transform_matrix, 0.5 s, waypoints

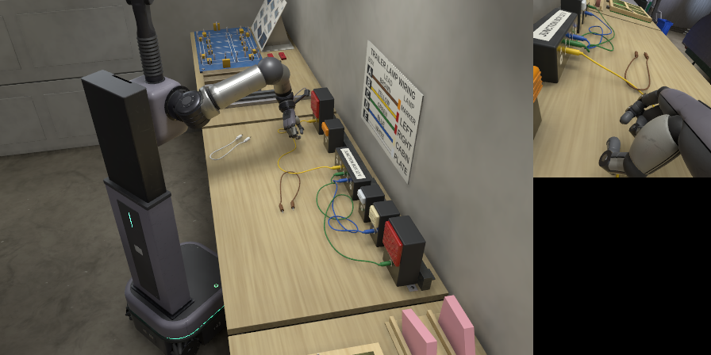R 448 -319 881, 20 -47 -86, -93 -38 -1, 12, tips 14 22 91, 14 56 92, 5 37 63, -9 34 55. Base. Camera -832 -1280 1845, 60 54 -59, 65 -76 -4
matrix: 0.322 -0.926 0.198 0.448 -0.796 -0.378 -0.473 -0.319 0.513 -0.005 -0.858 0.881; gripper: 0.012; thumb: 0.014 0.022 0.091; index: 0.014 0.056 0.092; middle: 0.005 0.037 0.063; ring: -0.009 0.034 0.055
base: 0.000 0.000 0.000

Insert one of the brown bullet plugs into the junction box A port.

matrix: -0.197 -0.972 -0.128 0.288 -0.826 0.234 -0.512 -0.409 0.528 0.005 -0.849 0.879
